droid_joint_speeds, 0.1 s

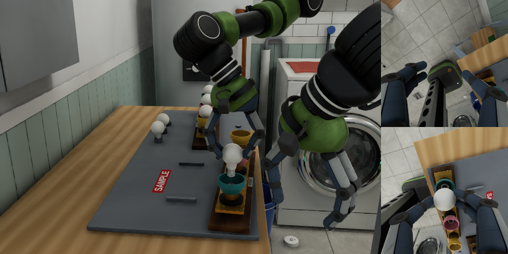R joints -51 36 48 35 -105 62, 382 250 169, 0 0 -100, 99 -14 0, 36, tips 0 -27 145, 12 26 147, -12 26 146. L joints 66 -7 111 42 -108 91, 277 485 190, 0 0 -100, 81 -59 0, 67, tips 0 43 145, 12 -42 147, -12 -41 147. Torso joints 760. Base. Camera 373 971 470, 12 -94 -33, -99 -13 -1

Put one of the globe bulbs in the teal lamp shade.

[0.04, 0.08, -0.21, 0.04, 0.02, -0.07, 0.83, 0.000, 0.000, 0.000, 0.000, 0.000, 0.000, 0.000, 0.000, 0.000, 0.00, 0.00, 0.00, 0.00, 0.00, 0.00, 0.46, 0.000, 0.000, 0.000, 0.000, 0.000, 0.000, 0.000, 0.000, 0.000, 0.000, 0.000, 0.000, 0.00]
